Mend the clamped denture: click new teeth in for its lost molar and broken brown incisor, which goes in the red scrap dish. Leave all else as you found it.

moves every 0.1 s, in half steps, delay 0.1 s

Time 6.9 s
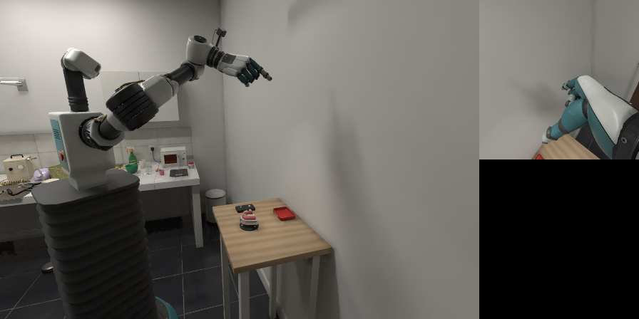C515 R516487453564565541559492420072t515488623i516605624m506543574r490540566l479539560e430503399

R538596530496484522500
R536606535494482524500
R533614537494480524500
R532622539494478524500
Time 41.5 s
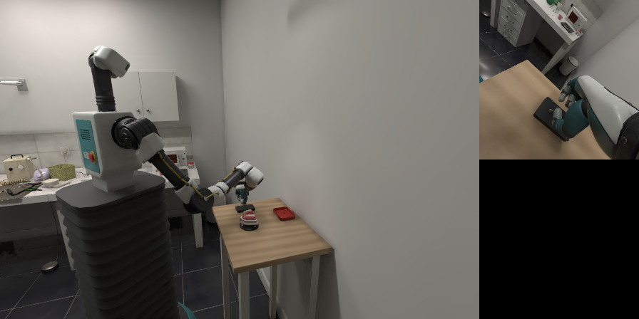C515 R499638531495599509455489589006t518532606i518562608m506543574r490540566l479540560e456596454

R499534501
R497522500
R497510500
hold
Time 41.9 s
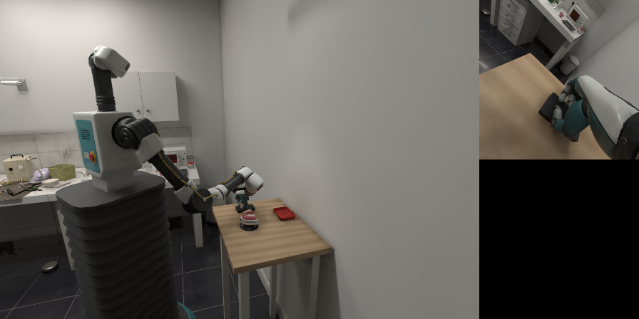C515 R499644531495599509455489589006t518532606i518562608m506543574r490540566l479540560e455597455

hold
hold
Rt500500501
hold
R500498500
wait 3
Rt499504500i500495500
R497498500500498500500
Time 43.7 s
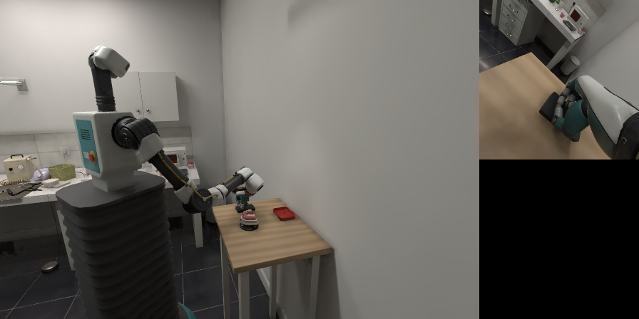C515 R499644531495599509454489588000t517536606i519554607m506543573r490540566l479540559e455597456

Rm500500497r500500497
Ri500497499m500500497r500500497l500500498
Rm500500497l500501498
Rt501503499m500500497r500500497l501501498
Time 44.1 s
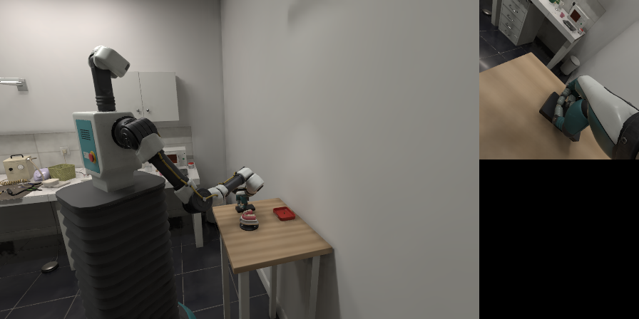C515 R499644531495599509454489588000t517537606i519553607m506543569r490540561l478540555e455597456

Rm500500497r500501498l500501498
Rr500501498
R497496500m500501498
R497494500
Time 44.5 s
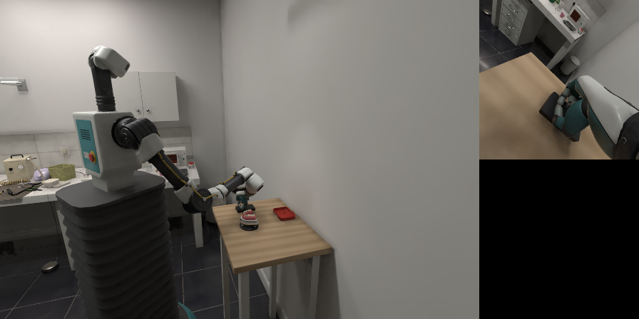C515 R499644531495599509454489588000t518537606i519553607m506544566r490541559l478541554e455597456

R497490500t500504498r500501499l500500499
R499486501499502499500
R499478501496506498500
R497468500492512500500
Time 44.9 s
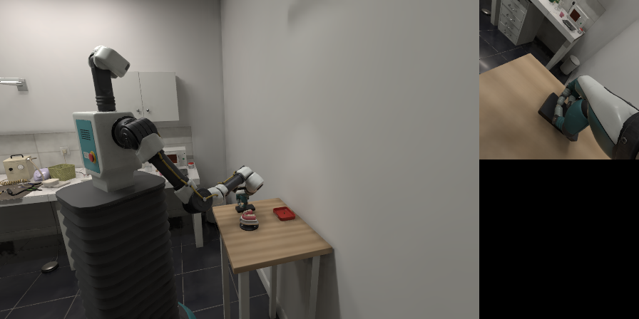C515 R499643531495600509455490589000t517537606i519553607m506545565r490542558l478541553e455596455

R497462497484520501500
R497458494480528499500
R499460490479532500500
R499462484480534499500
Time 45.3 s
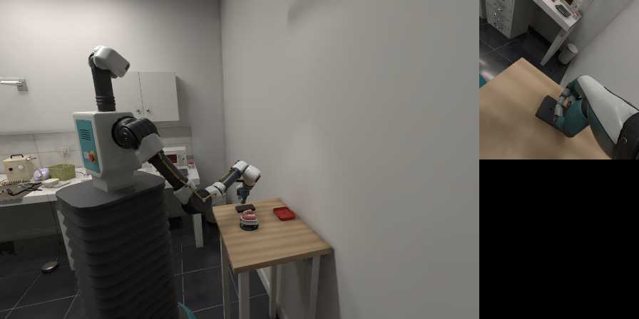C515 R499635530496600497473502596000t517537606i519553607m506545565r490542558l478541553e454597455

R500464479479534497500
R501468475480536496500
R500472470482536495500
R502476469485536495500
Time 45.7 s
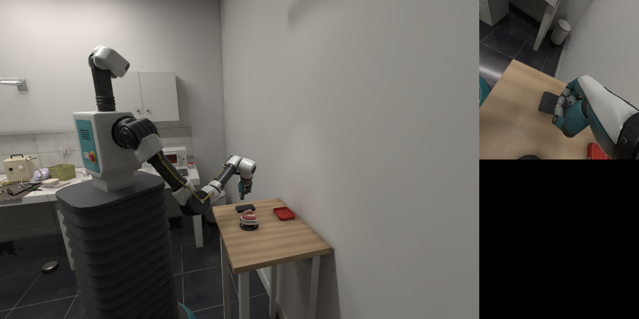C515 R500629525495599486495514599000t517537606i519553607m506545565r490542558l478541553e453598454

R500476467486536494500
R501480465488536492500
R502482463488536489500
R502484463491538490500
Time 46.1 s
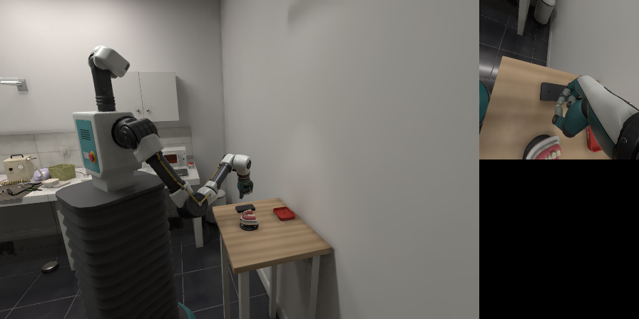C515 R500625518496597478521523595000t517537606i519553607m506545565r490542558l478541553e451599450

R501486465492538488500
R501488462495536488500
R501490462498536486500
R502490460499536484500
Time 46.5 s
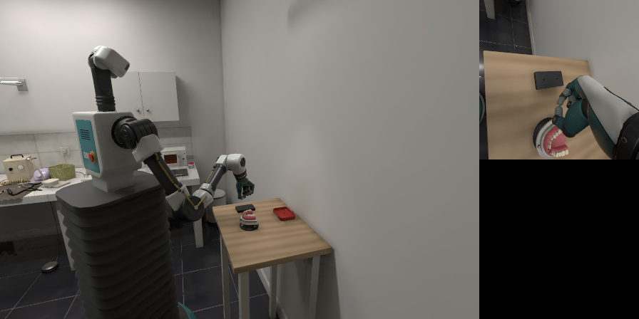C515 R501623510497597475547524585000t517537606i519553607m506545565r490542558l478541553e448600444

R501494459502536485500
R501494459507536483500
R501496459511532482500
R501496459515532481500
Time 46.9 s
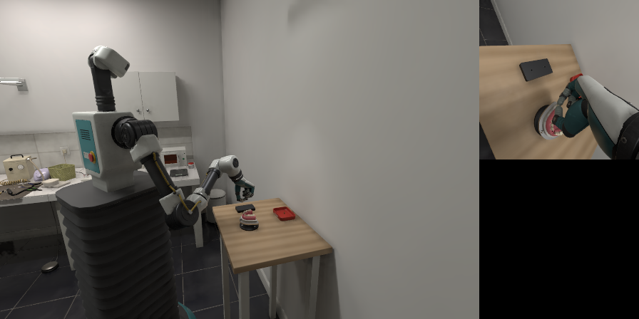C515 R502622502502598478569514571000t517537606i519553607m506545565r490542558l478541553e444601435

R501500456519530483500
R501502456524528484500
R501504456526524485500
R501508459529522487500
